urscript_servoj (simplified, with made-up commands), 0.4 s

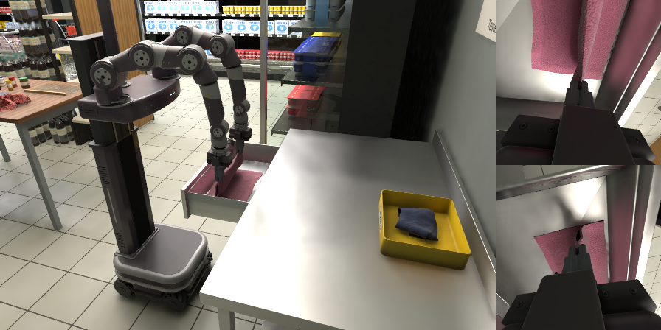R joints -14 67 16 87 5 14 100, 424 -91 815, -7 0 -100, -100 0 7, 4. L joints -3 59 32 80 1 14 -89, 421 170 815, -8 0 -100, -100 0 8, 4. Torso joints 829. Base. Camera 932 -1202 1533, -29 83 -48, 95 31 -2
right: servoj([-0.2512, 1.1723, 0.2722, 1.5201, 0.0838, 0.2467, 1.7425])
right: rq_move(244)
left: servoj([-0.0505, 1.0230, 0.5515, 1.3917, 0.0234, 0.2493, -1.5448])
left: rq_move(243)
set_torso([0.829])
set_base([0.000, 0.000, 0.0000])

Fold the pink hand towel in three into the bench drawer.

right: servoj([-0.2271, 1.4039, 0.1926, 1.2412, 0.0161, 0.3119, 1.7852])
right: rq_move(255)
left: servoj([-0.0453, 1.2761, 0.4452, 1.1187, 0.0090, 0.3198, -1.5355])
left: rq_move(250)
